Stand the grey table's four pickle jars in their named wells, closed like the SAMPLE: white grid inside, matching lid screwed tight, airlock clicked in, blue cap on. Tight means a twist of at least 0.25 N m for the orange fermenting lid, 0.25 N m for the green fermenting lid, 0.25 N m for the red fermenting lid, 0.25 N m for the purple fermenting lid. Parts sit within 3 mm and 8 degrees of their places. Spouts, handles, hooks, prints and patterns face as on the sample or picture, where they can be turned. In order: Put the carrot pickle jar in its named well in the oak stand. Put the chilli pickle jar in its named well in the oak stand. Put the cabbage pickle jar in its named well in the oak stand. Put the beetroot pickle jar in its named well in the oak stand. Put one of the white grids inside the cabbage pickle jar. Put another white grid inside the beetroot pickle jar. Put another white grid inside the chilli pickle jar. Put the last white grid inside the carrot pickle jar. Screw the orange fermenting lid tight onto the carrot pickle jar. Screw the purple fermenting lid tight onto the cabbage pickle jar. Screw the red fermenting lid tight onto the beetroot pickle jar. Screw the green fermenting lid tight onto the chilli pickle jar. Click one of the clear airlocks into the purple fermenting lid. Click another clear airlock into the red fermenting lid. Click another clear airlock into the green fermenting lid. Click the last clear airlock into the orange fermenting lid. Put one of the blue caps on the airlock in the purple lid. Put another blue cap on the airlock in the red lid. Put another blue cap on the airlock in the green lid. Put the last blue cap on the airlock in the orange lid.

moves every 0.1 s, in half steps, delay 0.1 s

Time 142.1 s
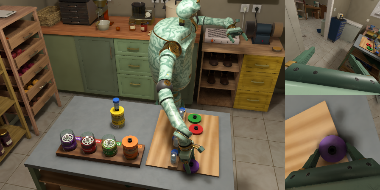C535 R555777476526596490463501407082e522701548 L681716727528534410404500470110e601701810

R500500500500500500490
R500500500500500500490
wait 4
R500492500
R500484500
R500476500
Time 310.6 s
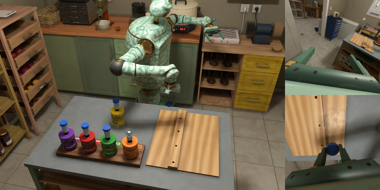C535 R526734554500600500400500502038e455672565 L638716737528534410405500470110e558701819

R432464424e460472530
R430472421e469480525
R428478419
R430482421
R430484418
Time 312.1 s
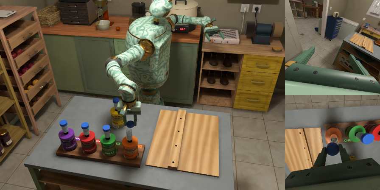C535 R476723497501600499400501503038e454675565 L638716737528534410405500470110e558701819

hold
R500500500
hold
R500500500
hold
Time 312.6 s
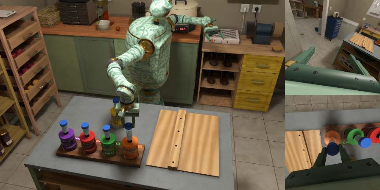C535 R475723495500600499400500503038e455676565 L638716737528534410405500470110e558701819

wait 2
R500508500502498499500
R500518500
R500520500500500497500
R498518501
R498516501
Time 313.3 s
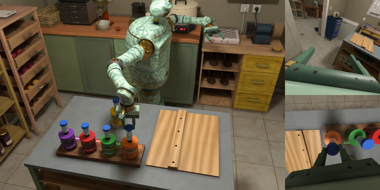C535 R475727495501600499400501503038e455676565 L638716737528534410405500470110e558701819

R500518500
R500522500
R500526500
R500528500
R500524500
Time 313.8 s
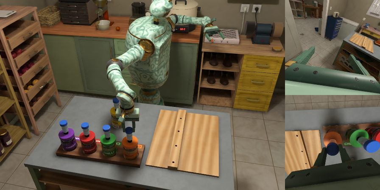C535 R475731496502600499400502503038e454677565 L638716738528534410405500470110e558701819

R499526498
R500526497
hold
hold
R502516499
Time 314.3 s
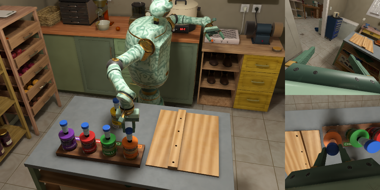C535 R475731496502600499400502503038e454677565 L638717738528534410405500470110e558701819

R502506499500500500518
hold
R499500498
hold
hold
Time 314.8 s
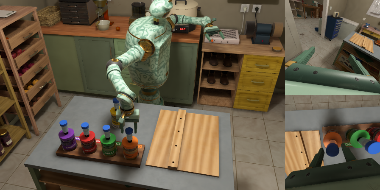C535 R475732495502600499400502503056e454677566 L638716737528534410405500470110e558701819

R500490500
R500478500
R501456502
R508438504
R529434513
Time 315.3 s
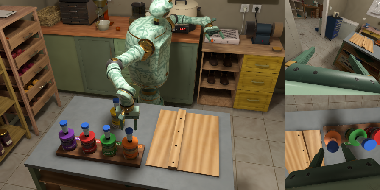C535 R476723496502600498400502503056e454675565 L638716737528534410405500470110e558701819

R552442522
R563456526
R561470525
R546482519
R529490513
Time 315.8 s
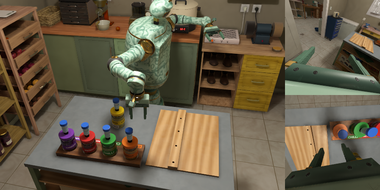C535 R491712502501600498400501503056e456673565 L638716737528534410405500470110e558701819

R514496507
hold
R500498500
hold
hold
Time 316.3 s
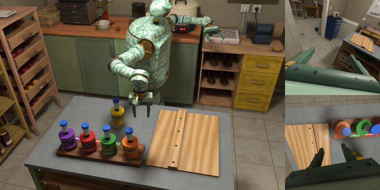C535 R492712502502600499400502503056e457673565 L638716737528534410405500470110e558701819

hold
hold
hold
hold
hold
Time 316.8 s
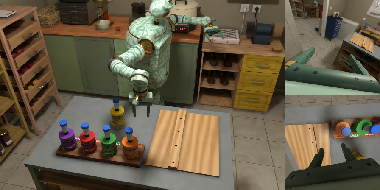C535 R492712502502600499400502503056e457673565 L638716737528534410405500470110e558701819

hold
hold
hold
hold
hold
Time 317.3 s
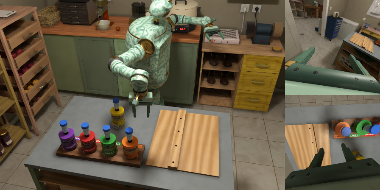C535 R492712502502600499400502503056e457673565 L638716737528534410405500470110e558701819

done
